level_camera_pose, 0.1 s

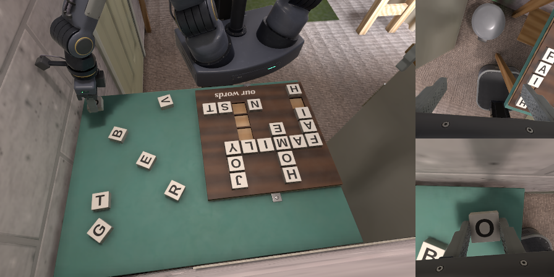R -339 560 433, -20 98 -5, -23 0 97, 41. L 510 371 424, 0 100 0, -92 0 -38, 110. Base. Camera 615, 1 88 48, 100 -1 0
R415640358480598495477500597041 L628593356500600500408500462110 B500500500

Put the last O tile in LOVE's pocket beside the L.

R426635357481598493464500593033
